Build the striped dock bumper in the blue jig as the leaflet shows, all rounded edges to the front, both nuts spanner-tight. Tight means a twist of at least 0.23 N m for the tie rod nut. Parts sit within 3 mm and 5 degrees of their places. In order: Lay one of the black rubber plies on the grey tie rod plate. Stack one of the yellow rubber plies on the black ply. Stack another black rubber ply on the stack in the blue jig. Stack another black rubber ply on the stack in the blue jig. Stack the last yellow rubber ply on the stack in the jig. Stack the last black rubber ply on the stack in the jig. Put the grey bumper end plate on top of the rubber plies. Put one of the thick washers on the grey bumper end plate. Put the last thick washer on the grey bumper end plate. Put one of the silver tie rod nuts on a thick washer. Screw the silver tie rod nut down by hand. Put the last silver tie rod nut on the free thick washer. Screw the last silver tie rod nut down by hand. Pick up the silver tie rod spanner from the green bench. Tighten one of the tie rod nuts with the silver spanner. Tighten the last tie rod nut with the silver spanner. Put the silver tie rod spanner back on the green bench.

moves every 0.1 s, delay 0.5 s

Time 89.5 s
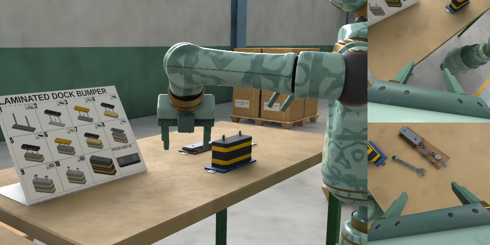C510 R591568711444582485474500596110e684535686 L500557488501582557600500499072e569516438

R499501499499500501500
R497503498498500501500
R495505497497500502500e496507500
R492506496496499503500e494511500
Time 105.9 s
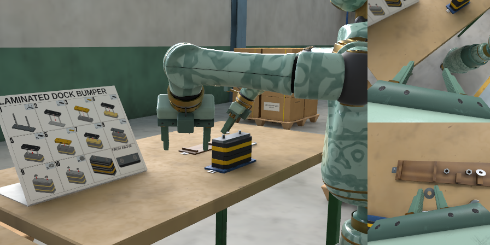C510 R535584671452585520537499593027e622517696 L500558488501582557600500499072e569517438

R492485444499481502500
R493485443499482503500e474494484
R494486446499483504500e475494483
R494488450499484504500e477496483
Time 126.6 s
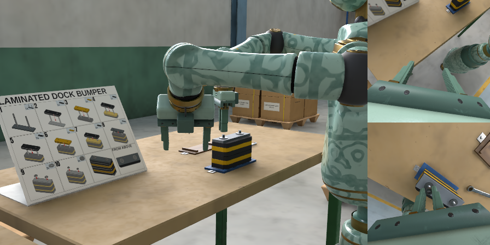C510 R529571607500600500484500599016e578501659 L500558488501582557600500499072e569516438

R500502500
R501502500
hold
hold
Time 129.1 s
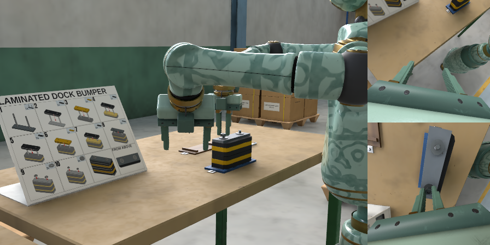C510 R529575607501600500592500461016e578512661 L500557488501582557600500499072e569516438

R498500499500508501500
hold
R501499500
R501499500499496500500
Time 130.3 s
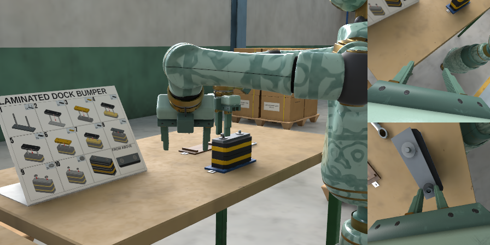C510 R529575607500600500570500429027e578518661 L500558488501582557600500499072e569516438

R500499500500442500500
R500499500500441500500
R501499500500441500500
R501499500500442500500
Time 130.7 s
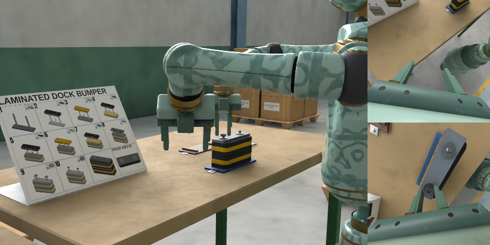C510 R529575607500600500600500508027e578513661 L500558488501582557600500499072e569516438

R500499501500442500500
R500500501500442500500
R500500500499441499500
R501499500499442499500
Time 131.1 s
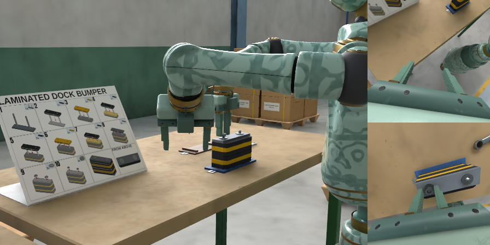C510 R529575607500600500558500582027e577508660 L500558488501582557600500499072e569516438

R501499500500442500500
R501499500500442500500
R500499500499441500500
R500500500499441500500
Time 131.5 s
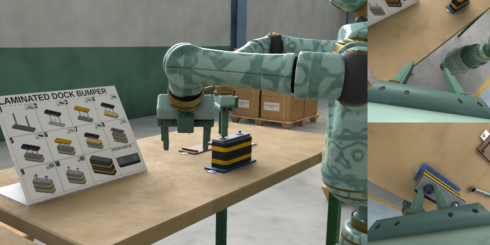C510 R529575607500600500474500597027e577504659 L500558488501582557600500499072e569516438

R500500500500441500500
R501500500500441500500
R500499500500442500500
R500499500500447500473
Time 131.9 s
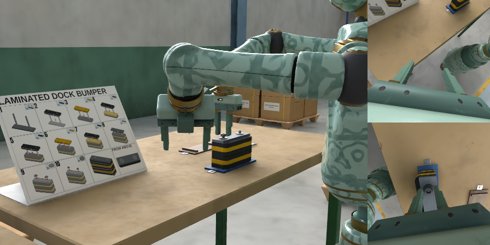C510 R529575607500600500410500543027e577501658 L500558488501582557600500499072e569516438

R500499501500466500500
R500500500
hold
R500500500500504500500
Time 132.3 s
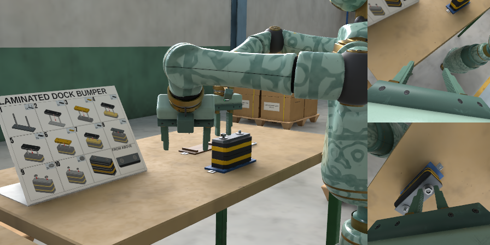C510 R529575607500600500410500457027e577499657 L500558488501582557600500499072e569516438

R500500500500524500500
R500500500500546500500
R500500500500557500500
R500500500500558500500e500510504
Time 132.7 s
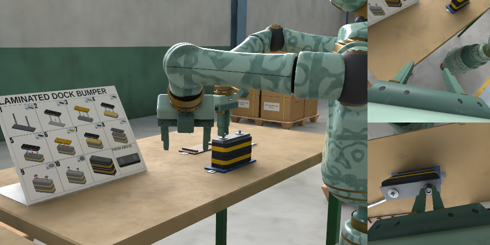C510 R529575607500600500442500418016e577498657 L500558488501582557600500499072e569516438

R500500500500559500500
R500500500500559500500
R500500500500558501500
R500500500501558501500
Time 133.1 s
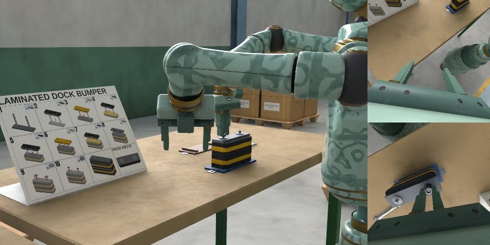C510 R529575607500600500418500443016e577499657 L500558488501582557600500499072e569516438

R500500500501559500500
R500500500500559500500
R500500500500558501500
R500500500501558500500
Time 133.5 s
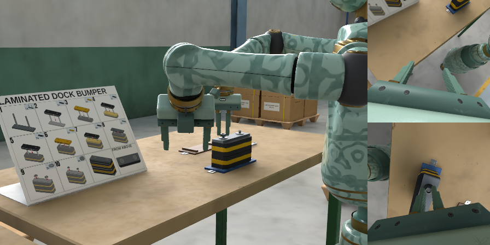C510 R529575607501600500404501527016e577502658 L500558488501582557600500499072e569517438

R500500500500558500500
R500500500500559500500
R500500500501558500500
R500500500501559500500
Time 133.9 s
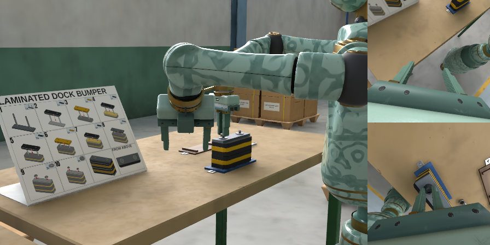C510 R529575607500600500458500591016e577505659 L500558488501582557600500499072e569517438

R500500500501559500500
R500500500500559500500
R500500500500558500500
R500500500501558500500
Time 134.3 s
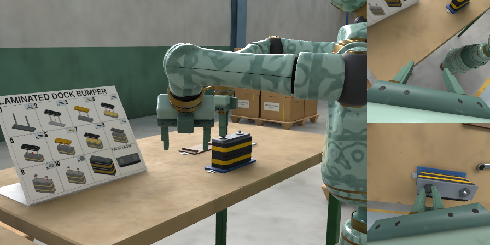C510 R529575607500600499542500591016e577508660 L500558488501582557600500499072e569517438

R500500500501558500500
R500500500500558500500
R500500500500558501500
R500500500500555501500
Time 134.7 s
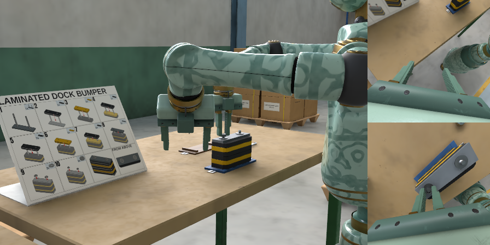C510 R529575607500600500597500525016e578512661 L500558488501582557600500499072e569517438

R500500500500535500500e501512499
R500500500500513500500
hold
hold
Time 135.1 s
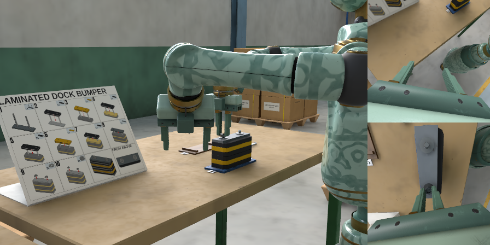C510 R529575607500600500582500443016e578517661 L500558488501582557600500499072e569517438

R500500500500499500511
hold
R501500499
hold
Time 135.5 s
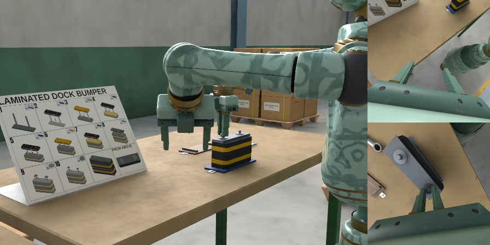C510 R529575607500600500541500409016e578521661 L500558488501582557600500499072e569516438

R501500500500496500500
R500500500500476500500
R500499500500454500500
R501499500499444500500
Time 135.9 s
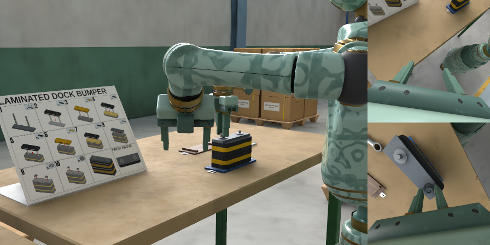C510 R529575607500600500542500409027e578521661 L500558488501582557600500499072e569516438

R501499500499442500500
R500499501500441500500
R500499500500442500500
R500499500500442500500
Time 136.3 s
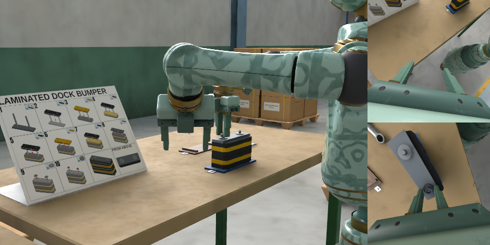C510 R529575607500600500563500422027e578520661 L500558488501582557600500499072e569516438

R501499500500442500500
R501500500500442500500
R500499500499441500500
R500499500499442500500
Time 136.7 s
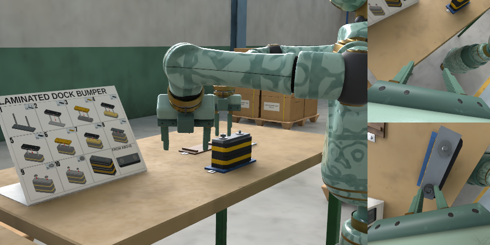C510 R529575607500600500600500498027e578515661 L500558488501582557600500499072e569516438

R500499501500442500500
R501500500500442500500
R501500500500442500500
R501499500500441500500
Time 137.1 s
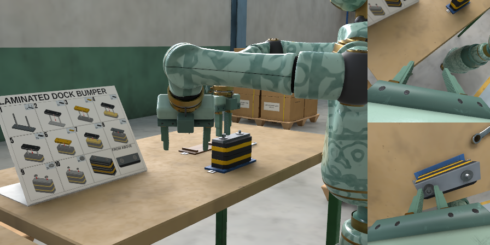C510 R529575607500600500566500575027e577510660 L500558488501582557600500499072e569516438

R500499501500441500500
R500499500499442500500
R501500500499443500500
R500499500500442500500
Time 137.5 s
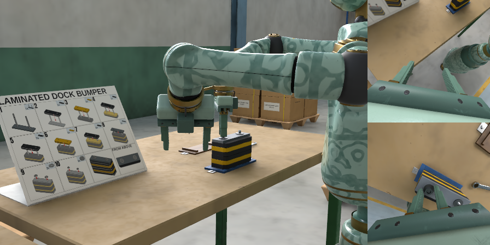C510 R529575607500600500485500599027e577506659 L500558488501582557600500499072e569516438

R500499500500442500500
R500500500500441500500
R501500500500441500500
R501499500500442500500
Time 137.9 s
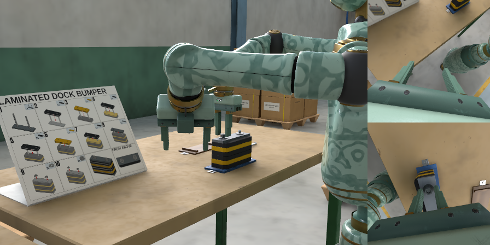C510 R529575607500600500415500552027e577503658 L500558488501582557600500499072e569516438

R501499500500446500473
R500500500500466499500
hold
R500499500500498500500
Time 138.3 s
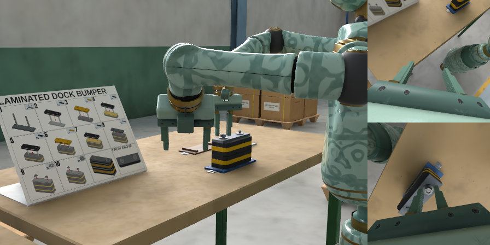C510 R529575607500600500405500468027e577500657 L500558488501582557600500499072e569516438

R501499500
hold
hold
hold
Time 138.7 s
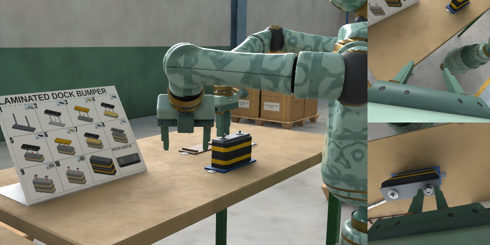C510 R529575607500600500442500419027e577498657 L500558488501582557600500499072e569516438

R501500500500504500500
R501500500500524500500
R501500500500546500500
R500500500500557500500
R500500500500558500500
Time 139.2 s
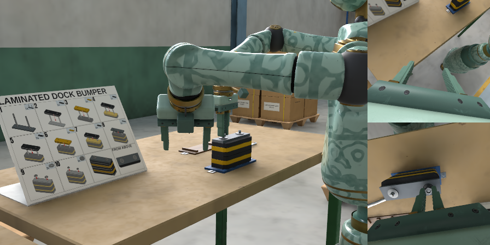C510 R529575607500600500442500418016e577498657 L500558488501582557600500499072e569516438

R500500499500558500500e500508503
R500500499501558500500
R500500499501559501500
R500500499500558501500
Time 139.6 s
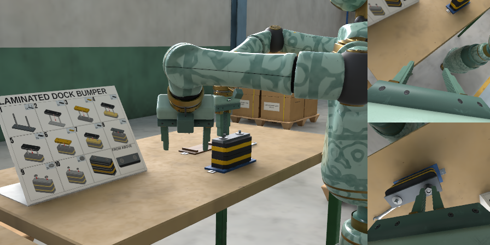C510 R529575607500600500418500443016e577499657 L500558488501582557600500499072e569516438

R500500500500558501500
R500500500500559500500
R500500500500559500500
R500500500501558501500
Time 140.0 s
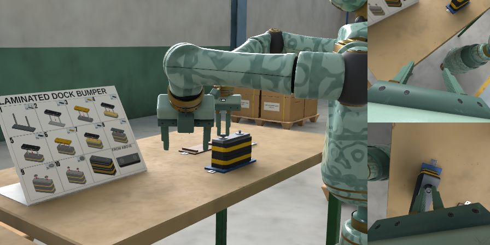C510 R529575607501600500403501526016e577502658 L500558488501582557600500499072e569517438

R499500500501559501500
R499500500500558500500
R499500500500558500500
R500500500500558500500e500512502
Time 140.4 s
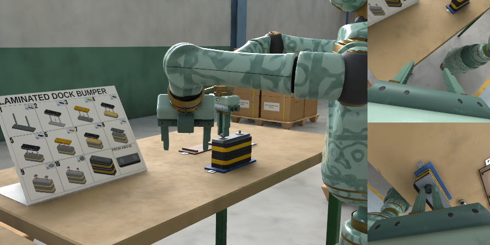C510 R529575607501600500458501591016e577504659 L500558488501582557600500499072e569517438

R500500500501559500500
R500500500501559500500
R500500500500559500500
R500500500500558500500
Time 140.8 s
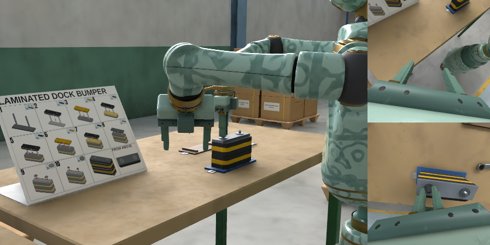C510 R529575607500600500543500591016e577507660 L500558488501582557600500499072e569517438

R500500500500558500500
R500500500500558500500
R500500500501558500500
R500500500501554500500e501516499
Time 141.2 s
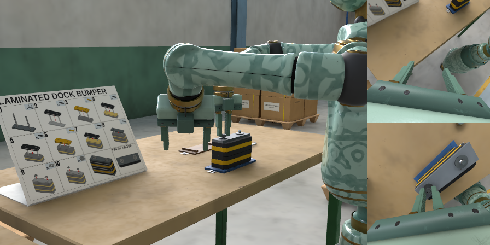C510 R529575607500600500597500525016e577512660 L500558488501582557600500499072e569517438

R501500500500534501500
R501500500500513501500
hold
hold
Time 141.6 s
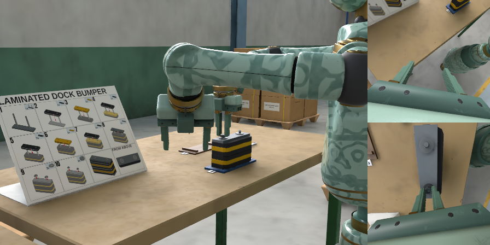C510 R529575607500600500581499442016e578517661 L500558488501582557600500499072e569517438

hold
hold
R501500500500499500511
hold
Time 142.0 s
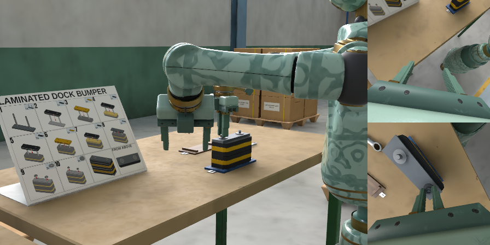C510 R529575607500600500542500409016e578521661 L500558488501582557600500499072e569516438

hold
hold
R500499500500487500500
R500499500500464499500
R500500500500448499500
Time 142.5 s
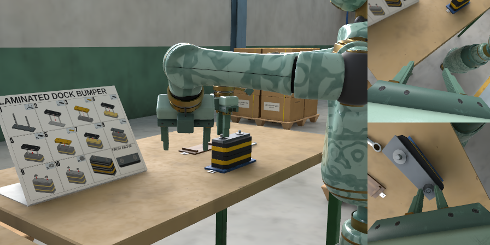C510 R529575607500600500542500409027e578521661 L500558488501582557600500499072e569516438

R500499500499442500500
R501499500499442500500
R501499500500442500500
R501500500500441500500
R500500500500441500500
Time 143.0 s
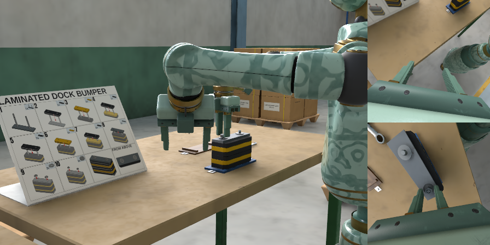C510 R529575607500600500563500422027e578520661 L500558488501582557600500499072e569516438

R500499500500441500500
R500499500500442500500
R501499500499442500500
R501499500499442500500
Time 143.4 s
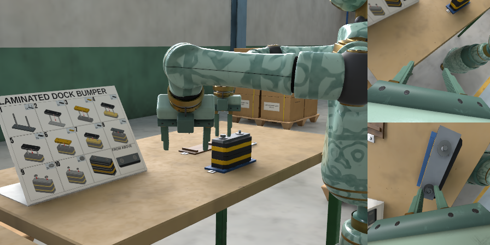C510 R529575607500600500600500497027e578514661 L500558488501582557600500499072e569516438

R500499501500442500500
R500499500500442500500
R500499500500442500500
R501500500499441500500
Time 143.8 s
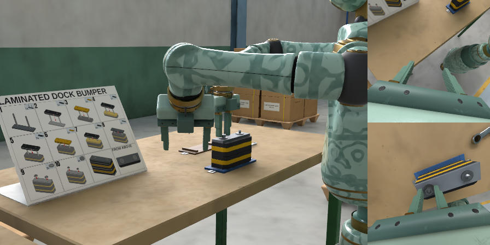C510 R529575607500600500566500575027e577509660 L500558488501582557600500499072e569516438

R501500500499441500500
R501500500500442500500
R500499500500441500500
R500499500500442500500
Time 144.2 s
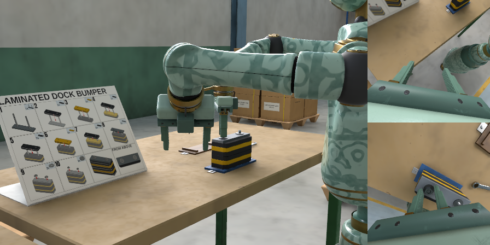C510 R529575607500600500486500599027e577506659 L500558488501582557600500499072e569516438

R500499500500441500500
R500499500500441500500
R501499501500442499500
R501500500500442500500
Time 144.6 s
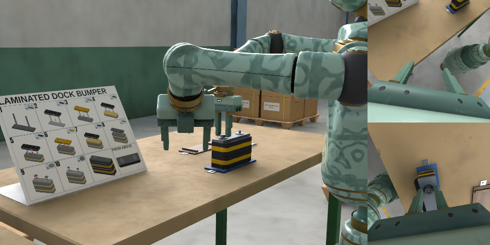C510 R529576607500600500415500552027e577503658 L500558488501582557600500499072e569516438

R500500500499455500473
R500500500500478500500
R500499501500494500500
hold
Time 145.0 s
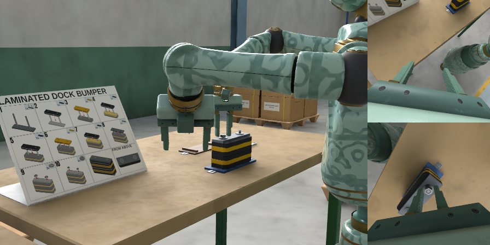C510 R529575607500600500405500468027e577500657 L500558488501582557600500499072e569516438

R500499500500514500500
R500499500500537500500
R500499500500553500500
R500499500500558500500
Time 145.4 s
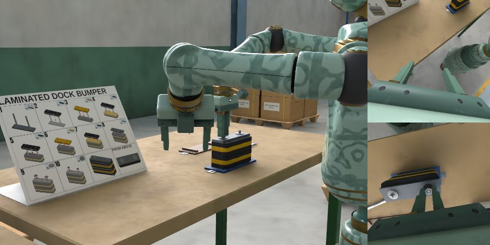C510 R529575607500600500442500419016e577499657 L500558488501582557600500499072e569516438

R500499500500558500500
R500499500500558500500
R500499500501558500500e500509503
R500499500501558500500
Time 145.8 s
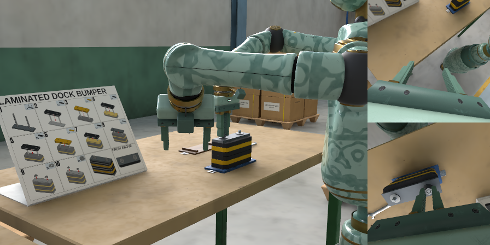C510 R529575607500600500424500435016e577499657 L500558488501582557600500499072e569516438

R500500500500558500500
R500500500500559501500
R500500500500559501500
R500500500500559500500
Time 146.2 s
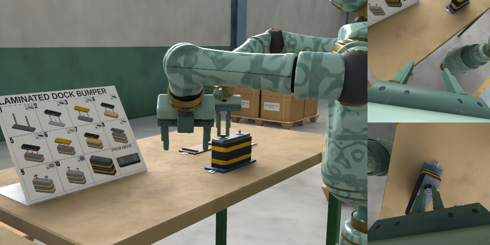C510 R529575607500600500401500516016e577501658 L500558488501582557600500499072e569516438

R500500500500558500500
R500500500500558500500
R500500500500559500500
R500500500501559500500
